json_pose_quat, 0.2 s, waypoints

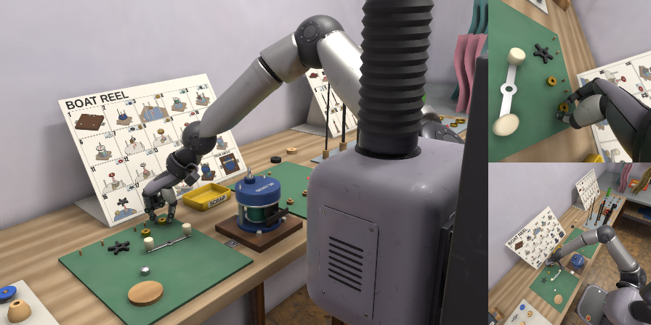R 552 -1 12, 0 0 -100, 76 65 0, 6, tips 13 25 104, 13 50 105, 5 37 52, -8 36 47. Base. Camera -158 409 429, 69 -64 -35, -69 -72 -5
{"arm": {"position": [0.552, -0.001, 0.012], "rotation": [0.001, -0.418, -0.909, 0.002], "gripper": 0.006, "thumb": [0.013, 0.025, 0.104], "index": [0.013, 0.050, 0.105], "middle": [0.005, 0.037, 0.052], "ring": [-0.008, 0.036, 0.047]}, "base": [0.000, 0.000, 0.000]}

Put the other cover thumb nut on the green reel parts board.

{"arm": {"rotation": [0.003, -0.415, -0.910, 0.000], "gripper": 0.013, "thumb": [0.013, 0.019, 0.104], "index": [0.013, 0.056, 0.105], "middle": [0.005, 0.038, 0.053]}, "base": [0.000, 0.001, 0.000]}
